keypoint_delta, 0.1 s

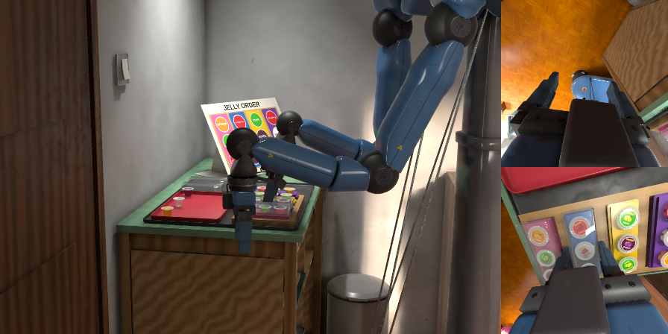R 57 466 1901, -24 97 4, 18 0 98, 51. L -15 466 1494, 0 100 0, -10 0 99, 94. Base. Camera 524, 0 19 98, 100 -1 0

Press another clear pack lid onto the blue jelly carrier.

R500500500498500490502500510 L500500500 B500500500
